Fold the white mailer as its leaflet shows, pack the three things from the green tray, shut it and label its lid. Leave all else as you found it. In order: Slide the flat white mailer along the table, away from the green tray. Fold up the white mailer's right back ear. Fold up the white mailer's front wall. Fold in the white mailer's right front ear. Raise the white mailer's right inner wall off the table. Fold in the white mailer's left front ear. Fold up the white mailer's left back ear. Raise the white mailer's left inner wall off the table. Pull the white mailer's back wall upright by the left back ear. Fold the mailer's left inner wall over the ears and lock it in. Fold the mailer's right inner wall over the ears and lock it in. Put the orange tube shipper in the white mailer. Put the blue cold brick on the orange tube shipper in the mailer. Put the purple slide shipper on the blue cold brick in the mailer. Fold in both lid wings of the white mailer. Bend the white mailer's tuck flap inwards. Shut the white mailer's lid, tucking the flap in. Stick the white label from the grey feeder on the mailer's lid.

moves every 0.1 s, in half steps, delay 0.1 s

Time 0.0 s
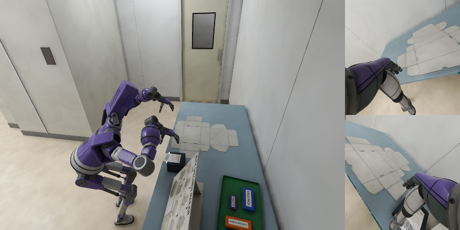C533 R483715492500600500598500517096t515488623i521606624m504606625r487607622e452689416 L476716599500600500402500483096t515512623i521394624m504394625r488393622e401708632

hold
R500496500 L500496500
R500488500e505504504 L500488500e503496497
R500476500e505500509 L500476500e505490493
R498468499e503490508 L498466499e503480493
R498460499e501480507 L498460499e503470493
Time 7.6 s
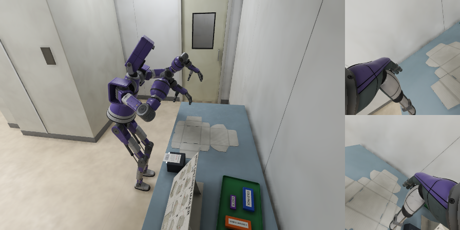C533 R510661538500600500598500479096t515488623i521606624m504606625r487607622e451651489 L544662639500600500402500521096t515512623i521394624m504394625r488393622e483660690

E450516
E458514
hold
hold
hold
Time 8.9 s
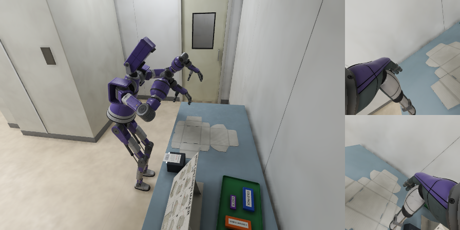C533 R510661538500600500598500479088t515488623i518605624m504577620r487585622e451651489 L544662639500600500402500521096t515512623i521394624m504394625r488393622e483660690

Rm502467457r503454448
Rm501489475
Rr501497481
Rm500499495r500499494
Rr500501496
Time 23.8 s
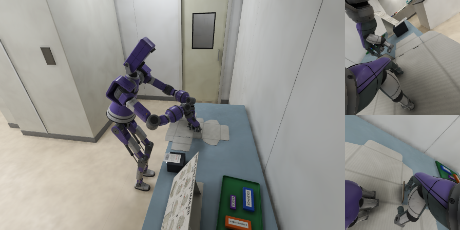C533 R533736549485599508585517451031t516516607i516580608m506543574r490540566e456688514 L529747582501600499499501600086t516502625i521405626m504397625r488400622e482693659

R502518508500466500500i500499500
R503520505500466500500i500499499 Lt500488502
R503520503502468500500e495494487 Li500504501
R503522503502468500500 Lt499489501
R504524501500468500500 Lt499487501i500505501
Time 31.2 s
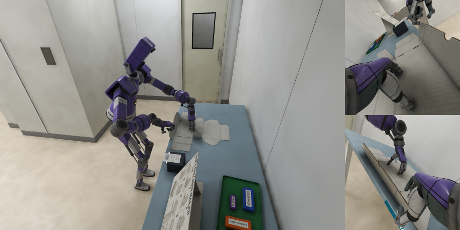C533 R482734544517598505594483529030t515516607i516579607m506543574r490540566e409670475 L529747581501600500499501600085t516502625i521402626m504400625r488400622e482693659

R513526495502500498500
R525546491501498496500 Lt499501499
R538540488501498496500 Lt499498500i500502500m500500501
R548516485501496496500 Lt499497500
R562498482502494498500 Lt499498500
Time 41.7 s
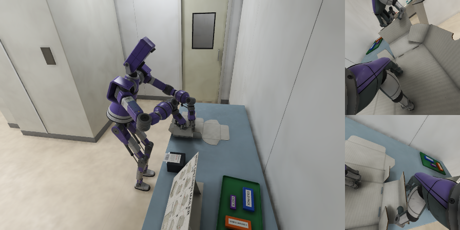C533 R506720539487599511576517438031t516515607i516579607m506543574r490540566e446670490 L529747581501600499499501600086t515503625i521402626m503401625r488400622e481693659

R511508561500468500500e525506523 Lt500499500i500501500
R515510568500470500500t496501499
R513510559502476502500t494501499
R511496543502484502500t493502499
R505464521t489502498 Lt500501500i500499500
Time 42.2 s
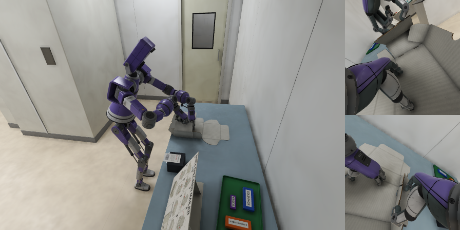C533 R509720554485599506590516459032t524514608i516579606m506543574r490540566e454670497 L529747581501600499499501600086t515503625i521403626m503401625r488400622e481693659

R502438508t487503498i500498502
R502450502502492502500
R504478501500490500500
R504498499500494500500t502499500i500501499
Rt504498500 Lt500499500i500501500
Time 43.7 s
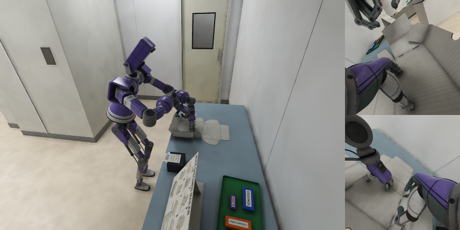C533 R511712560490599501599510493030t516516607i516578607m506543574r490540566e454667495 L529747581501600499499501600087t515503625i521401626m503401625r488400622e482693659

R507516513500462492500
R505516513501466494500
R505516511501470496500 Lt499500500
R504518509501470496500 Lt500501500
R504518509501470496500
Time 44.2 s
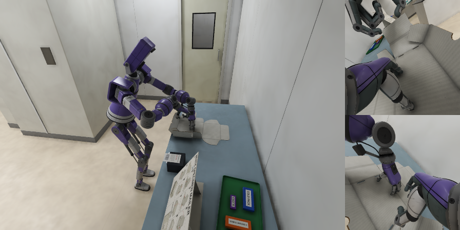C533 R512716563496600499598504521030t516516607i516578607m506543574r490540566e451668493 L529747581501600499499501600086t515503625i521402626m503401625r488400622e482693659

R504520509502472498500 Li500499500
R504522507502470498500e494496493
R504524507503470497500
R506522507503472497500 Li500501500
R503514505502482498500 Lt500499500
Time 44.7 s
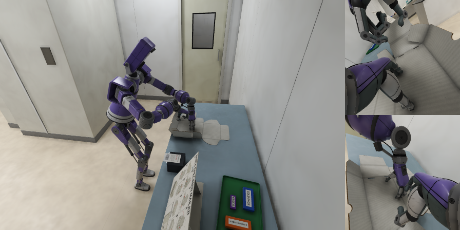C533 R513721566500600500587501549030t516516607i516578607m506543574r490540566e449668492 L529747581501600499499501600087t515503625i521401626m503401625r488400622e482693659

hold
R502502502
Lt500501500
L496524509
L497496515i500499500
L498464521
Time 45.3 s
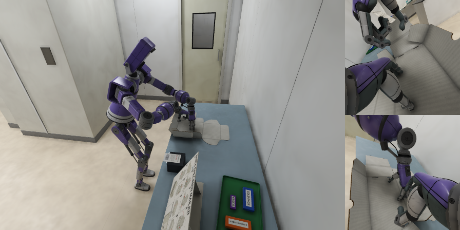C533 R513723566501600500584500554030t516516607i516578607m506543574r490540566e449668492 L529747581501600499499501600086t515503625i521402626m503401625r488400622e482693659

L502436520t500499500i500501500
L504430520t500494501i500504501m501502500
L503444522t500489501i500506501m500503500
L501468516t500504499i500498499m500501499
hold
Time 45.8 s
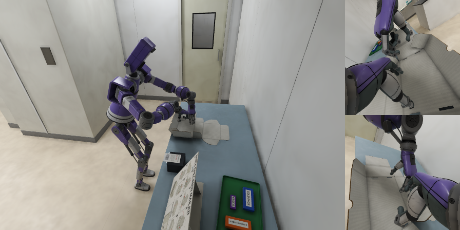C533 R513722566501600500584500554030t516516607i516578607m506543574r490540566e449668492 L530733587500600500499500600077t515496626i521406627m504402626r488400622e483688666

Li500495499m500499500
R500500500 L500500500
L498482511500496500500
L496460528498490500500
L490452541498486500500
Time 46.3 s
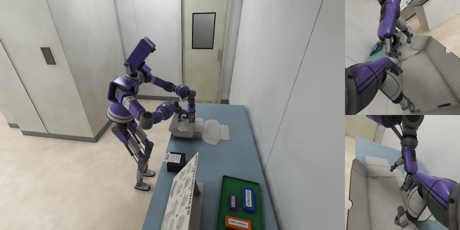C533 R513722566501600500584500554030t516516607i516578607m506543574r490540566e449668492 L530731588500600500498500600089t515505624i521400625m504401625r488400622e483688667

L485462542498484500500
L483470543498478498500
L481476543496474499500
L477478546496472501500
L472484551496470501500
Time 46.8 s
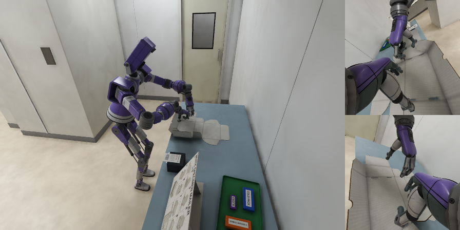C533 R513722566501600500584500554030t516516607i516578607m506543574r490540566e449668492 L526721599502600497481503598089t515505624i521401625m504401625r488400622e478685681

L471488553496466499500
L469494556494464499500
L476498540496474501500
L488500519498488500500
hold
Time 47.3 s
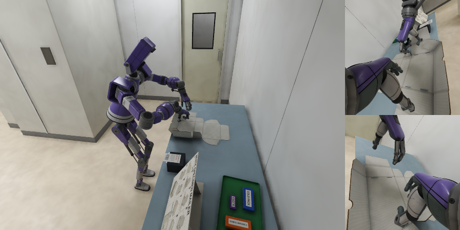C533 R513722566501600500584500554030t516516607i516578607m506543574r490540566e449668492 L519717612503600494453507588089t515505624i521401625m504401625r488400622e465681697

hold
hold
hold
Ri500501501
Rt501497505i500505508m500500507r500499502
Rt503489513i501514515m499506525r499499518
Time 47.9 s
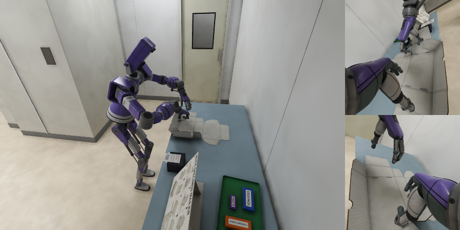C533 R513722566501600500584500554031t516515609i516580610m506543576r490540567e449668492 L519717612503600494454507588089t515505624i521401625m504401625r488400622e465682697

Rt500480515i503522514m498531544r498515543
Rt497478510i505520508m499555541r498547552
Rt499485503i503507503m501550524r498560534
Rt499492500i502502501m499530505r499545511
Ri501501500m499514499r500521499
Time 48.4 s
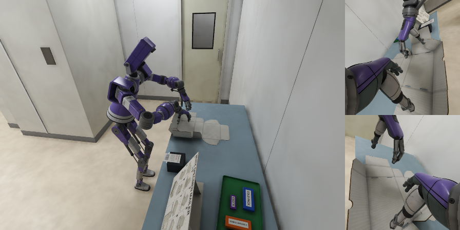C533 R513722566500600500584500554095t516490624i520605625m505596626r488590624e449668492 L519717612503600494454507588089t515505624i521401625m504401625r488400622e465682697

Rr500511498
Rt500499500
Lt500501500i499499500m500509499r500503500
Lt500504499i497497499m500529490r500521497
Rr500501500 Lt500505499i495495499m501547470r501553476
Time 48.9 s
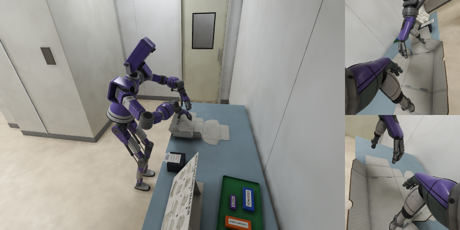C533 R513722566500600500584500554096t515487623i521606624m504606625r487606622e449668492 L519717612503600494454507588085t515507624i520399625m504414623r488408621e465682697

Lt500505499i496495499m502542458r502552456
Lt500504499m501523465r504531455
Lm501506482r502509473
Lm501501491r500502490
Li499498499m500501495r500500494
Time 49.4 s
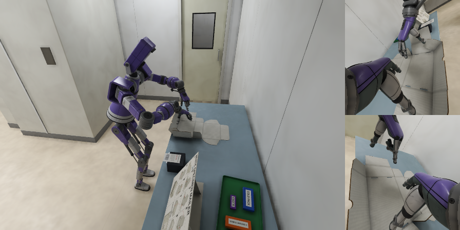C533 R513722566500600500584500554096t515487623i521606624m504606625r487607622e449668492 L519717612503600494454507588071t515512623i516396624m506455578r490460572e465682697

Lm500501497r500499495
hold
hold
Rt500503501i500499500m500499500r500499500 L496502501500498500500t500497501i500501500
Rt500510501i500494501m500493500r500494500 L480518504498492498500t500489502i500506501
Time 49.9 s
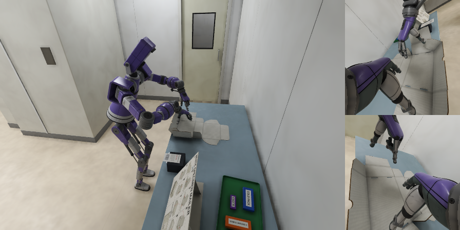C533 R513722566500600500584500554096t515488623i521605624m504606625r487607622e449668492 L519718612503600494453507588070t515512623i515398625m506456574r490460566e465682697

R500506500t500509501i500492501m500489500r500488500 L463534510497484497500t500485501i500511500
R500532500t500507500i500493500m500494500 L452542513495482497500t500487498
R500562500t500502500i500497500m500499500r500495500 L449542511495482497500t500490493i500505497
R500586500t500509501i500495501m500497500 L451542511495480497500t500490487i500507490
R502588500t500501500i500498500m500497500 L451542511495480497500t501490485i501511482
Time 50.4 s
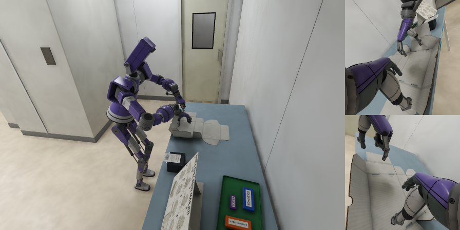C533 R513731566500600500584500554083t515498624i521596625m504597625r487595622e449671493 L509726614507599491442511581044t515493620i515411624m506456574r490460566e456683703

R500572500 L451542511495482497500t501489497i501509497m500500499r500500499
R500550502 L451542511495482497500t499500499i499498499m500501500r500501500
R500532500 L451542511497480497500t499500497i500501496m500501500r500500501
R500522500 L453542510497482497500t499492496i501511493m500500498r500500499
L469526507497488497500t501480495i503522492m500500497r500500497
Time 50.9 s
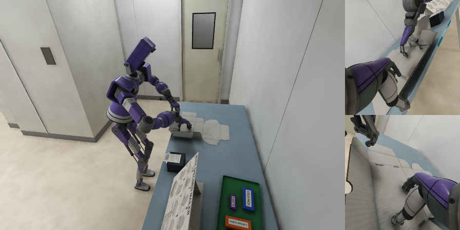C533 R513746566500600500584500554080t515499624i521594625m504594625r487595622e447680496 L495738617512599489428516568027t515482609i516424610m506457574r490460566e439687707

R500502500 Lt500502501i500498500m500499501r500499500
Lt500508498i499491498m500500502r500500501
Lt500512499i498486499r500500502
Li499495498
Rm500501501 Li500499500
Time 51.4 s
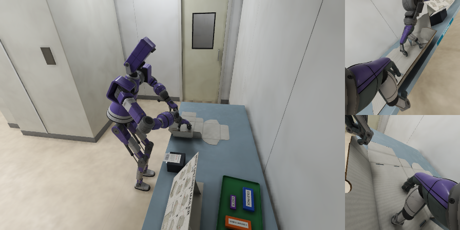C533 R513746566501600500584499554080t515499624i521594625m504594625r487595622e447680496 L493739618513598488427518566029t516483607i516421608m506457574r490460566e437688707

R500502500
R500508500
R500514500m499501500
R500520498
R500524498
R497530497t500502501m499503501
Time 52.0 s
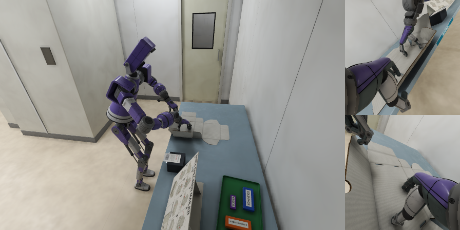C533 R514747567501600500584499554080t515498624i521594625m504592625r487595622e447681497 L493739618513598488427518566030t516484607i516422608m506457574r490460566e437688707

R495532497m499504501
R495532495t500504501m499506502
Rt500505501
Rm500508502
Rt501506501
Rt501507501m500509502 L506504499
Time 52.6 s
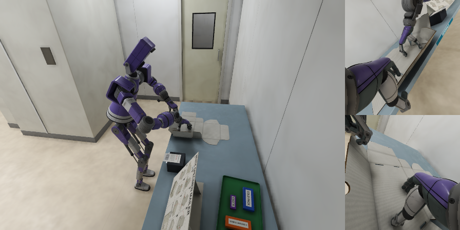C533 R514747567501600500584499554081t515496624i521594625m504591625r487595622e448681497 L493740618513598488427518566030t516484607i516422608m506457574r490460566e437688707

R495534495m500510502 L518522496498500498500
R495536495t500507501m500510502 L531538493497500497500
Rt500508501m500511502 L545528492497500497500
L558508492497500497500
Rt501509501m500512502 L569480489498504498500
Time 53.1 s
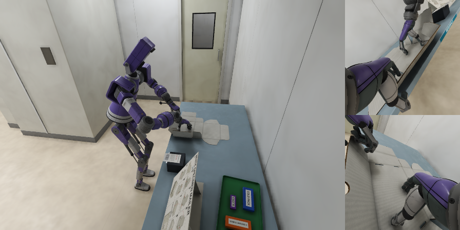C533 R514747567502600500584499554081t515497624i521594625m504591625r487595622e447681497 L501745616515598486427521566030t516484607i516422608m506457574r490460566e439692703

Rm499513501 L579462487500508500500
L582468482502508502500
Rt500509501m499513501 L578484475502508502500
R497534497t501510501m499514501 L557494463503508503500
L534494458505508505500
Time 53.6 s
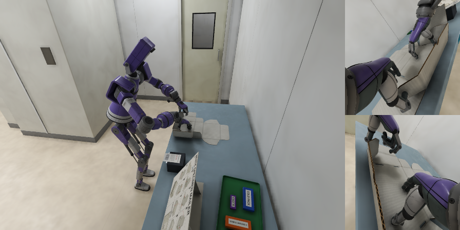C533 R514746567502600500584499554080t515498624i521594625m504592625r487595622e447681497 L518739612514598486432519570031t516485607i516422608m506457574r490460566e453691698

Rm499515501 L513492454506508507500
L498490451506508507500
Rt501510501m499515501 L483494450508510507500
Rm499516501 L475498450508510507500t500499499
Rt501511501 L467508452510512508500e521510467
